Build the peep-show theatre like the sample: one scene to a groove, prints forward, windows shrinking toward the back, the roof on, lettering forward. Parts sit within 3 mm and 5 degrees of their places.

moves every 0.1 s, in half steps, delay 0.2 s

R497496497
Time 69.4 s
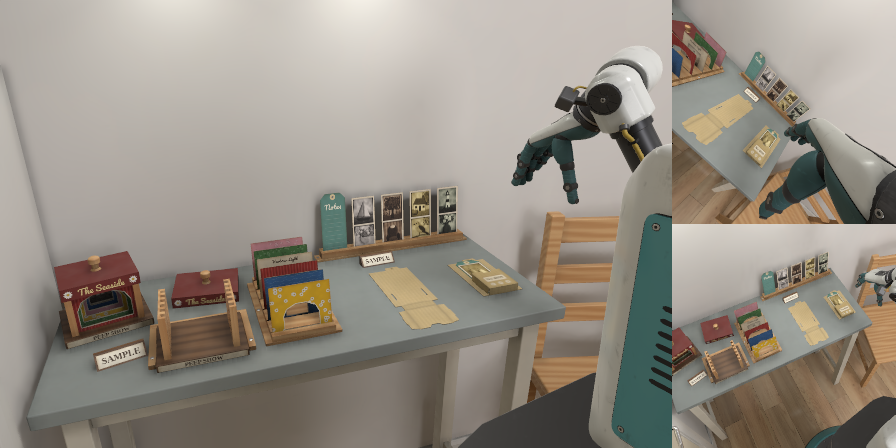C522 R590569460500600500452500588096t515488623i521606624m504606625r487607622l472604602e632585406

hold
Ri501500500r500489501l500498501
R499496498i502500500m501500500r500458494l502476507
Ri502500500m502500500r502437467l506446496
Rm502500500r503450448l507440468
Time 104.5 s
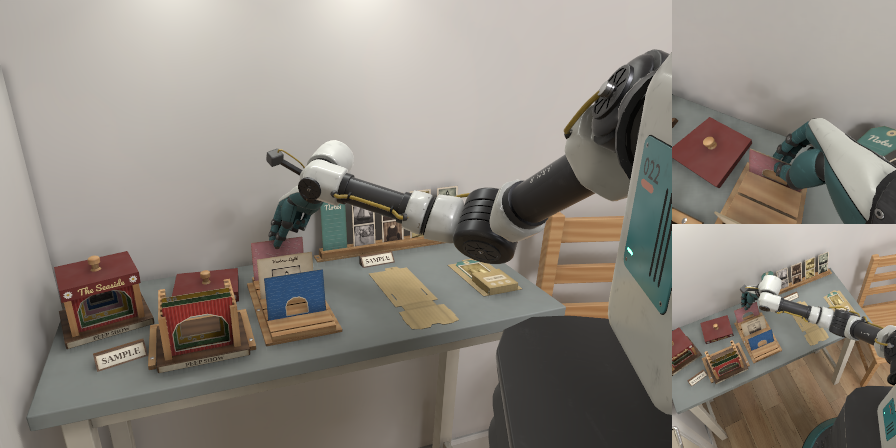C522 R467607492463590478469511595000t515541624i523553625m507553625r490540564l479539558e560575435

R501424502507500502500t502513495r500500497
R500400500511500503500r500500497l500500498
R499390488516500504500r500500497l500500498
R493386475518500506500
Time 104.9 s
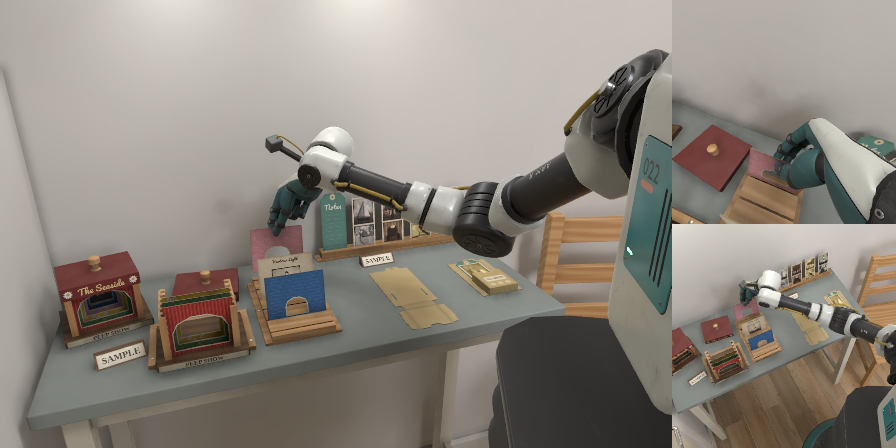C522 R467598493462590480469509595000t515541623i523553625m506552625r490540561l479539555e560573437

R482410447514500505500r500501498l500501498
R470444419509500504500
R460478397504502501500
R458494389r499501499l500501499
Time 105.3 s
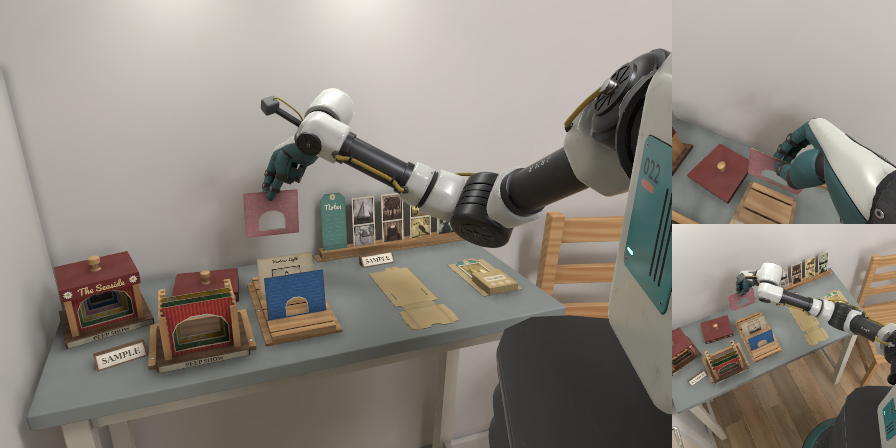C522 R464577487459591490470497595000t515541623i523553625m506552625r490540558l479540552e557572436

R456498388
R458500389502500499500
R458502389502502501500t501513495r500502499l500501499
R458502389
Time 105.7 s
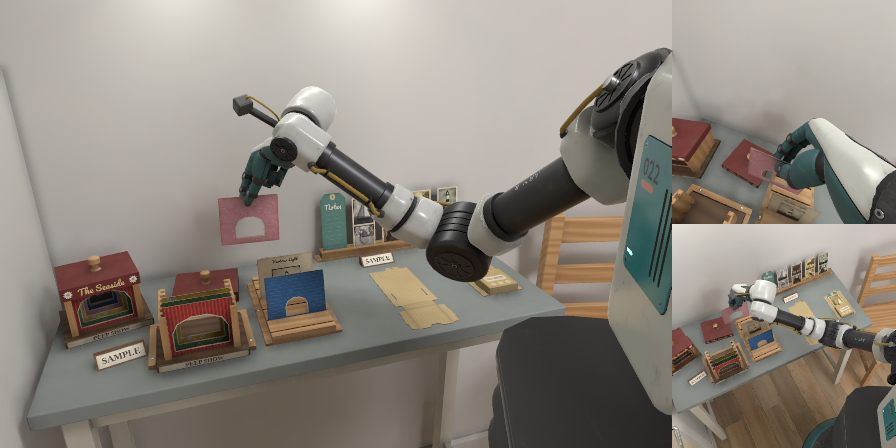C522 R457576469459591492471495595000t515541623i523553625m506552625r490541557l478541552e547579424

R455502394
R450506404
R451510426500502500500
R459510455
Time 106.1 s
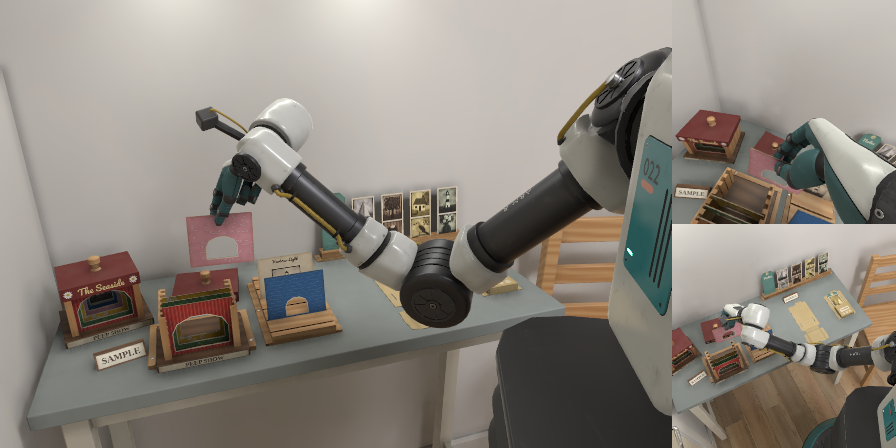C522 R447577445458590493472494596000t515541623i523553625m506552625r490543556l478542551e532585397

R476506479500500500500
hold
R499498496
hold
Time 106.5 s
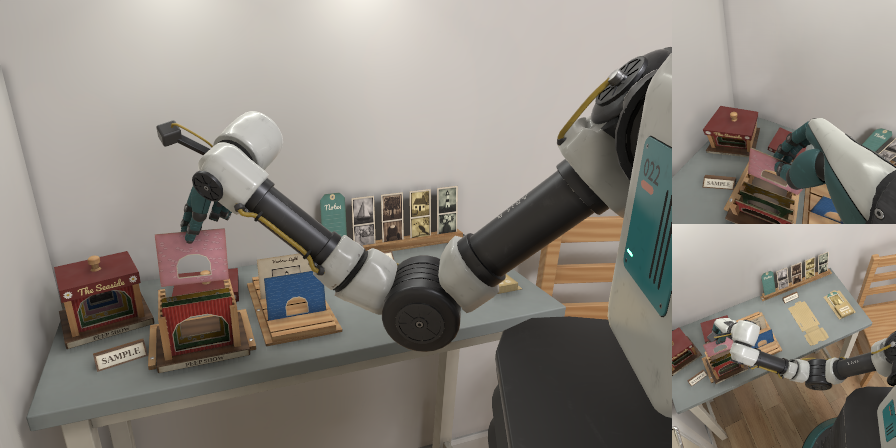C522 R440579437458591494472494596000t515541623i523553625m506552625r490543556l478542551e528584391

hold
hold
hold
hold
hold
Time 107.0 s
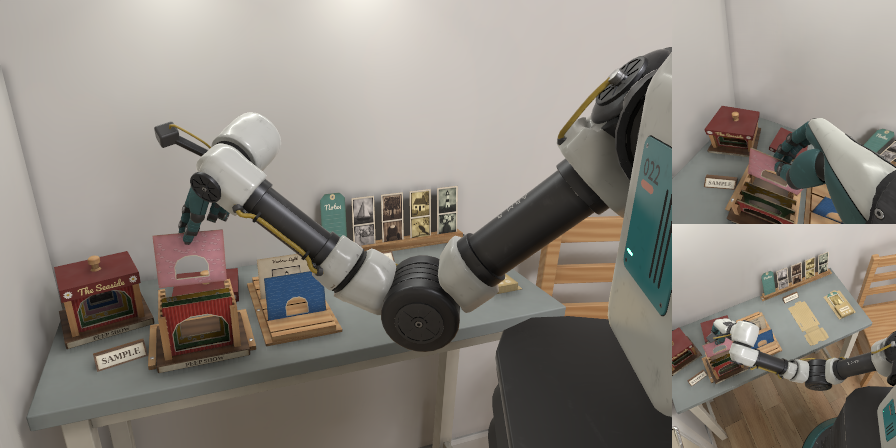C522 R439579437458591493472494596000t515541623i523553625m506552625r490543556l478542551e527583390

hold
R504498499
hold
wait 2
R501502498504498499500
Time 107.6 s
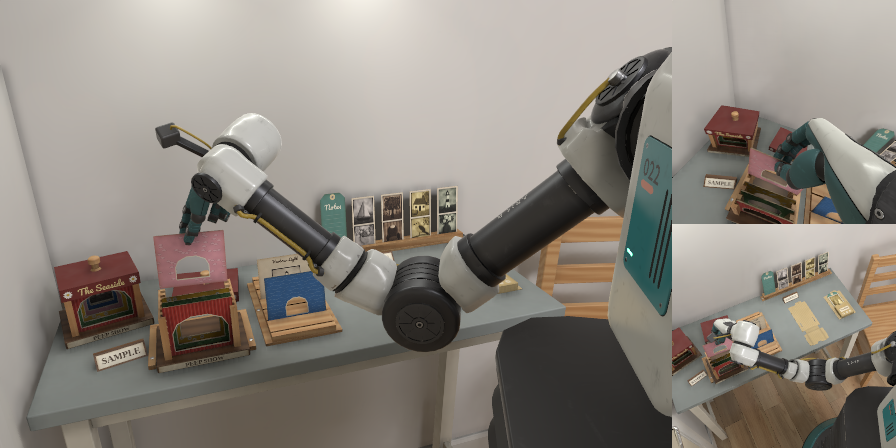C522 R440579437458590493472494596000t515541623i523553625m506552625r490543556l478542551e528584390

R501508498506496498500
R499518496508494498500
R499524496508494500500
R501528496
R501530498
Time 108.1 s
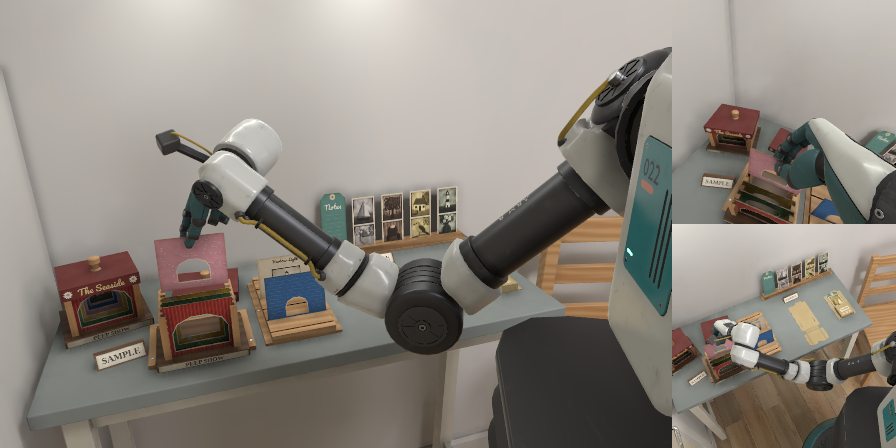C522 R440581437459591495470491595000t515541623i523553625m506552625r490543556l478542551e529585390

R501540498m500493496
R501556498
R503564497
R501560498
